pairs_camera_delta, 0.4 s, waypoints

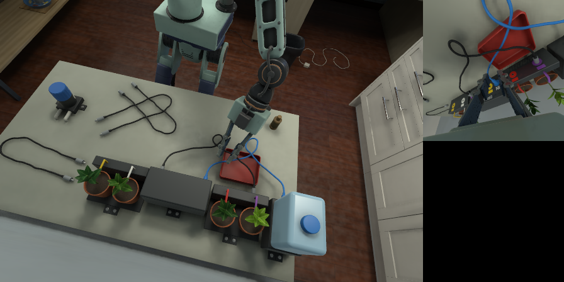R 47 41 668, -37 75 56, 80 56 -22, 24. Base. Camera 703, 8 -45 -89

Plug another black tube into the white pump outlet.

position x=-119 y=-81 z=+31 rotation rx=-1.8 ry=+12.7 rz=+25.9 grip=+3 | base forward=+0 left=+0 turn_left=+0.0
